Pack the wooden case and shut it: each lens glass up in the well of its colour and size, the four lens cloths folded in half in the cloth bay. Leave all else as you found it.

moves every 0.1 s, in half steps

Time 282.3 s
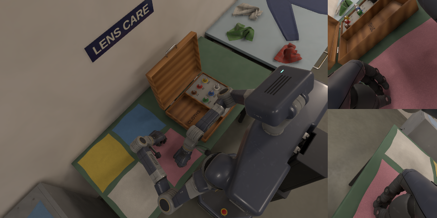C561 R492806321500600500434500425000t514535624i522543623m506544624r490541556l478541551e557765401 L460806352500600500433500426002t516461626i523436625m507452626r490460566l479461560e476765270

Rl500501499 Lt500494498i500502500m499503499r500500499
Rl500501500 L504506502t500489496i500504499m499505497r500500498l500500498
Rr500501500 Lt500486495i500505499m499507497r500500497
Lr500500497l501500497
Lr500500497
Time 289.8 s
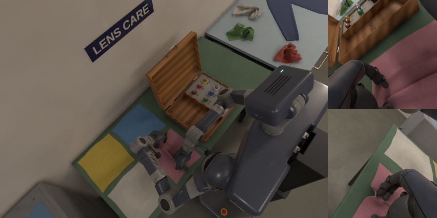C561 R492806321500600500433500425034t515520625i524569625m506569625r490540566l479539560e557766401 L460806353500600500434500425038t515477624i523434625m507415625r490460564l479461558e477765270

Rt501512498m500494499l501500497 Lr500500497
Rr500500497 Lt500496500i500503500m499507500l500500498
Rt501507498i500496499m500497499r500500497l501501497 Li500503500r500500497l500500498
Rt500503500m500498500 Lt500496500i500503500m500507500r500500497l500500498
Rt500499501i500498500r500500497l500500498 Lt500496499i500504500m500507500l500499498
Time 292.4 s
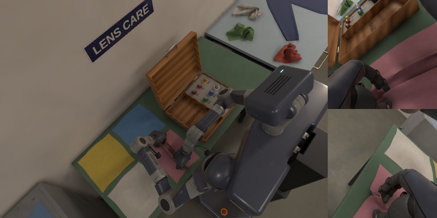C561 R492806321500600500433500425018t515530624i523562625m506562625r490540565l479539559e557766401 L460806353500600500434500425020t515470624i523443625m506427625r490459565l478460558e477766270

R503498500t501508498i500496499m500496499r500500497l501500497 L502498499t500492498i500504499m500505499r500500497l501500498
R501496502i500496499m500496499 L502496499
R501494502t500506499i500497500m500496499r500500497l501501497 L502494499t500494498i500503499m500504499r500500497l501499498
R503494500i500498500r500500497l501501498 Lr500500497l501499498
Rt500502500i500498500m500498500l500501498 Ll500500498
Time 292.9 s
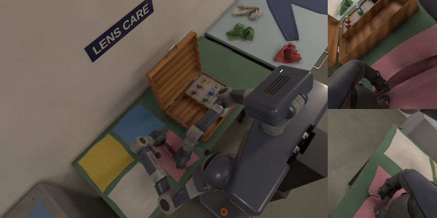C561 R492805321500600500433500425005t516537622i523558624m506557624r490540561l479540555e557765401 L459805352500600500434500425007t515461622i523447624m506432624r490459561l479460556e477765270

Rt500502500i500497500m500498500r500501497l500500498 Li500501500m500501500r500500497l500500498
Rt500503500m500498500l500500498 Li500502500l500500498
Rt500503499i500497499m500497499r500501498l500501498 Lm500502500r500499498l500499498
Rt500503499i500497499m500497499r500501498 Lt501498500r500499498l500499498
Rl500501499 L503498500i499502500
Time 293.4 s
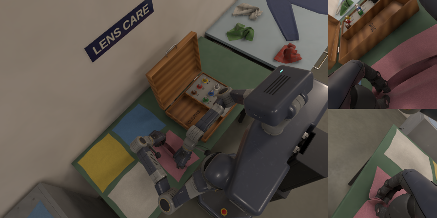C561 R492805321500600500433500425000t516540622i523554624m506554623r490541557l478541552e557765401 L460805352500600500434500425005t515461622i523448624m506434624r490459557l478459552e477765270

Rr500501499l500501499 Lr499499499l500499499
Rr500501499 Lt500497500i499503500m500501500
Li500503499m500502500r499499499
Rr500501499 Lt501496499i500504499r500499499
Lt501495499m500502500
Li499505499
Lm500502500
Lt501494498
Li499506498m500502500
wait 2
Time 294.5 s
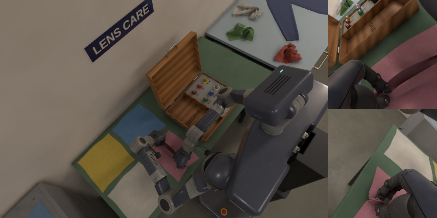C561 R492805321500600500433500425000t516540622i524554624m506554623r490543556l478542551e557765401 L460805352500600500434500425001t514460623i524449625m506438624r490457556l478458551e477765270

Lt501494498
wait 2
R503496500 L503496500
R503492500 L503494500
R502488499 L503488500
R502486499 L503484500
R503482500 L503480500
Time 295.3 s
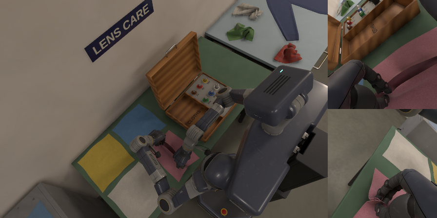C561 R492803321500600500433500425000t516540622i524554624m506553623r490543556l478542551e556764402 L460803352500600500434500425000t514459623i524449625m506439624r490457556l478458551e476765270

R503478500 L503478500
R503476500 L503478500e487488498
R503476500 L503478500
R503478500 L503476500
R503478500 L503476500
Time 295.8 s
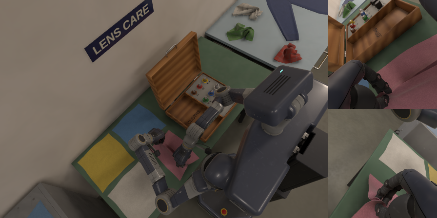C561 R492797321500600500433500426000t516540622i524554624m506553623r490543556l478542551e554762402 L460797352500600500434500425000t514459623i524449625m506439624r490457556l478458551e474762269

R503478500 L503478500
R503480500 L503480500
R503484500 L503484500
R502490499 L501490502
hold
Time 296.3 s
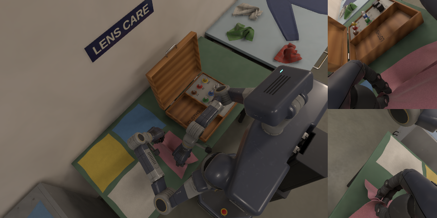C561 R492793321500600500433500425000t516540622i524554624m506553623r490543556l478542551e552761402 L460793353500600500434500425000t514459623i524449625m506439624r490457556l478458551e472761270

R503498500 L503498500
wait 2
R503496500 L503496500
R503494500 L503494500
R503490503 L501488502
R503486503 L501484502
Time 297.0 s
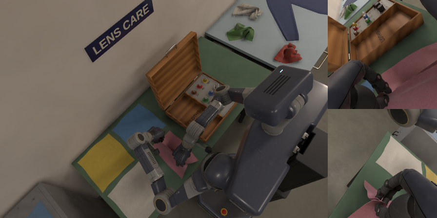C561 R492792321500600500433500425000t516540622i524554624m506553623r490543556l478542551e552760403 L460792353500600500434500425000t514459623i524449625m506439624r490457556l478458551e472761270

R503480503 L501480502
R503476503 L501478502
R502474506 L501472504
R504472507 L500470506
R504470510 L501470507
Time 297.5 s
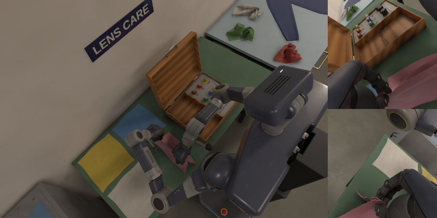C561 R492785323500600500433500425000t516540622i524554624m506553623r490543556l478542551e550758404 L459785354500600500434500425000t514459623i524449625m506439624r490457556l478458551e469758271

R503472513e493484514 L504472510
R505476515500498500500 L503474513
R504478517 L502476517
R504478520 L503478521e483480514
R504480523 L504480523
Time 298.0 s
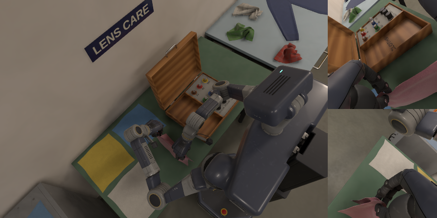C561 R492779327500600500434500425000t516540622i524554624m506553623r490543556l478542551e550755407 L459779357500600500434500425000t514459623i524449625m506439624r490457556l478458551e465754274

R505482527 L505482524
R506484529 L504484526
R505484527 L502484527
R504486526 L504484526
R504488523 L504486523
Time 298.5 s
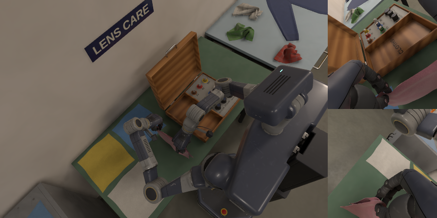C561 R493775334500600500434500425000t516540622i524554624m506553623r490543556l478542551e553754411 L459775364500600500434500425000t514459623i524449625m506439624r490457556l478458551e462750280

R506488522 L506488522501500502500
R506488519 L503490519
R503490516 L503490516
R503492513 L505492512
R504494510 L502494509
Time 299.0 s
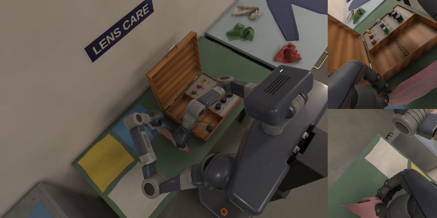C561 R494772339500600500434500425000t516540622i524554624m506553623r490543556l478542551e555753413 L460772369500600500434500425000t514459623i524449625m506439624r490457556l478458551e461748284

R502496506 L502494506
R503496503 L504496505
R503498503
hold
L502498499
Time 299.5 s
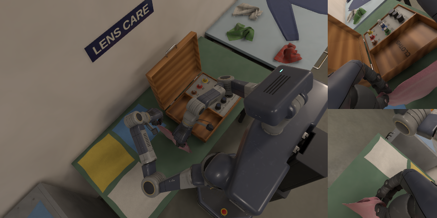C561 R494771341500600500434500425000t516540622i524554624m506553623r490543556l478542551e556753414 L460771371500600500434500425000t514459623i524449625m506439624r490457556l478458551e460748285

hold
hold
hold
hold
hold
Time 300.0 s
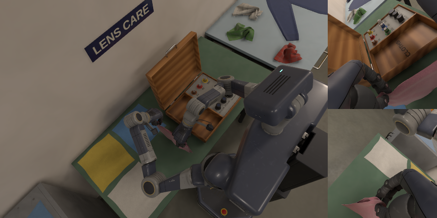C561 R494771341500600500434500425000t516540622i524554624m506553623r490543556l478542551e556753414 L460771370500600500434500425000t514459623i524449625m506439624r490457556l478458551e460748285

hold
R504500502 L504500502
R505500503 L507500505
R509500508 L509500508
R512500511 L512502511
R515502514 L515502514
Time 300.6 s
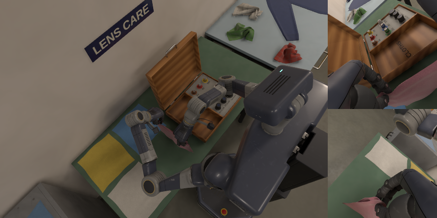C561 R495772343500600500434500425000t516540622i524554624m506553623r490543556l478542551e557754415 L461772372500600500434500425000t514459623i524449625m506439624r490457556l478458551e460748286

R517504517 L517502517
R520504520 L520504523
R522504523 L521504524
R524506524e532506515 L524504524e497494518
R524506524 L524506524500500500500
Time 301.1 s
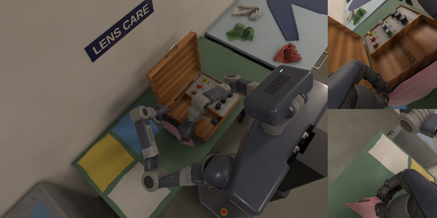C561 R500773349499600500434500425000t516540622i524554624m506553623r490543556l478542551e565756417 L467773379500600500434500425000t514459623i524449625m506439624r490457556l478458551e460748290

R522504523 L522504526
R522506523 L521504524
R521506524 L521504524
R522504526499502498500 L522506523m500501500
R524504524 L524504524
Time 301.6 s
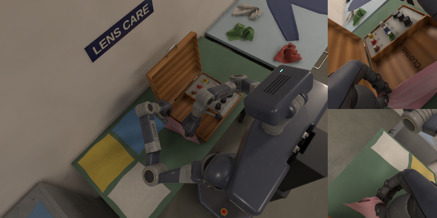C561 R506775356500600499433500426000t516540622i524554624m506553623r490543556l478542551e574759419 L472775385500600500434500425000t514459623i524449625m506439624r490457556l478458551e461748296

R522506523 L522504526
R522506523 L521504524
R521504524 L522504523t502494498i498506498
R521504524 L522506523
R522506523e534502505 L522506523t502494499
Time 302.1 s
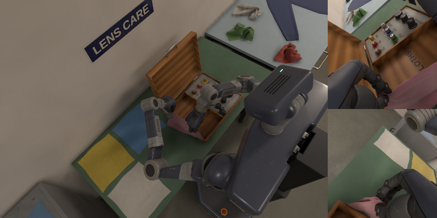C561 R512777362500600499433500426000t516540622i524554624m506553623r490543556l478542551e583762420 L478777392500600500434500425000t513459623i524450626m506439624r490457556l478458551e462748302

R522506523 L522506523
R522506523 L522506523e503494521
R522508523 L522506523t503494498m500501499e501494520
R522508523 L522506523i498507498
R521510521 L521508521
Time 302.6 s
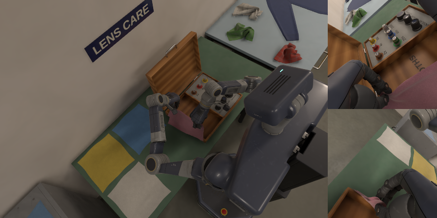C561 R518779369500600499433500426000t516540622i524554624m506553623r490543556l478542551e593763419 L484779399500600500434500425000t514458623i525449626m506440623r490457556l478458551e463748307

R520512520 L520510520
R520514520 L520514520
R519516518 L519518518
R519520516 L517520517
R517522517 L517520517
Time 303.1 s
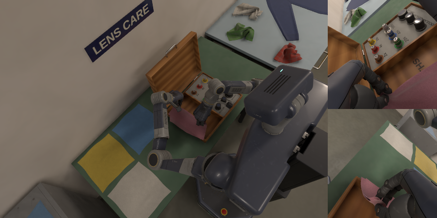C561 R523784374500600499433500425000t516540622i524554624m506553623r490543556l478542551e603766416 L488784405500600500434500425000t513458623i525450626m506440623r490457556l478458551e466749312

R516522515 L516522515
R516522515 L515522514
R515524514 L515524514
R513524512 L513524512
R513526512 L513526512
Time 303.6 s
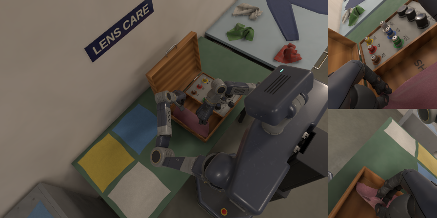C561 R526790379500600499433500425000t516540622i524554624m506553623r490543556l478542551e610768411 L492790409500600500434500425000t513458623i525450626m506440623r490457556l478458551e469751316

R513526512 L512526511
R512526511 L512526511e506502510
R512526511 L513526512
R513526512 L513522512
R515522514 L515520514
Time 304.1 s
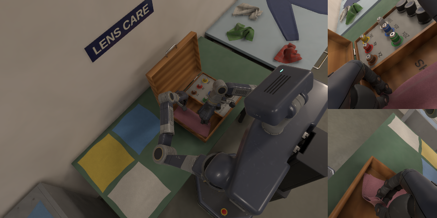C561 R530798383500600499433500425000t516540622i524554624m506553623r490543556l478542551e617769407 L496798413500600500434500425000t513458623i525450626m506440623r490457556l478458551e471752319

R516518512 L515518514
R516514512 L513514512
R515510514 L513510512
R513508512 L513506512
R512504511e513490502 L512504511
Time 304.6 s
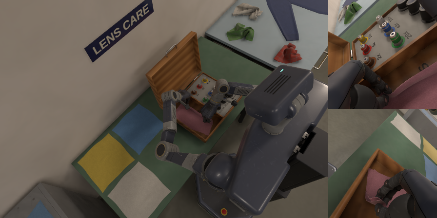C561 R533801387500600499433500426000t516540622i524554624m506553623r490543556l478542551e622769405 L499801417500600500434500425000t513458623i525450626m506440623r490457556l478458551e474753322

R511502509 L511502509
R508502506 L508502506
R507502505 L505502503
R505502503 L505500503
hold
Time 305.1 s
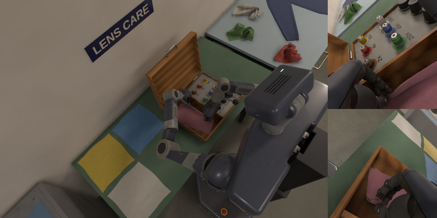C561 R535802388500600500433500425000t516540622i524554624m506553623r490543556l478542551e624767405 L501802419500600500434500425000t513458623i525450626m506442623r490457556l478458551e475752324

Lt502493498m500499501
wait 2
L503500500
Li497507497m500499500
hold
R500500497
Lt503493498
hold
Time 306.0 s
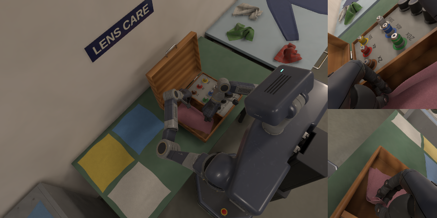C561 R535802388500600500433500425000t516540622i524554624m506553623r490543556l478542551e624767405 L501802419500600500434500425000t513458623i524449626m506443623r490457556l478458551e475752325

Li498508497
Rm500499500
Rt500499501i500502501m500502501r500499502l500499501 Lt503498499i499503499m500497501r500501502l500501501
Rt499493502i500507501m500508502r500498506l501499503 Lt502508501i500490501m500494502r500502506l501501503
Rt499488502i500511501m500512502r500498509l501497506 Lt502514501i500487500m500492502r500503507l501502507
Rl501498507 Lt501515501i500485500m500491502r500501507l501502506
Rr500499504 Lt500509500i499492499m500490502
Ri500502500r500500502 Lm500489503r500500502l500500502
